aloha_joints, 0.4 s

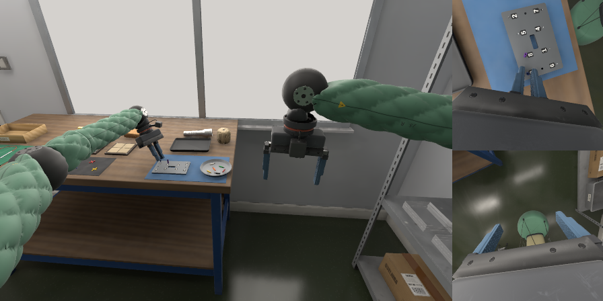R joints 96 36 -82 118 -81 98 -98, 640 -50 230, 0 0 -100, 0 -100 0, 110. L joints 82 38 -82 39 112 -98 -111, 983 485 31, -19 -47 -86, -93 38 0, 13. Torso joints 616. Camera 156 19 551, 86 17 -47, 19 -98 0
[1.425, 0.669, -1.428, 0.684, 1.951, -1.702, -1.930, 0.12, 1.675, 0.637, -1.423, 2.055, -1.407, 1.716, -1.706, 1.00, 0.616]

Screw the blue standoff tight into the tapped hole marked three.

[1.399, 0.810, -1.419, 0.933, 1.976, -1.433, -1.443, 0.12, 1.675, 0.637, -1.422, 2.056, -1.406, 1.716, -1.705, 1.00, 0.616]
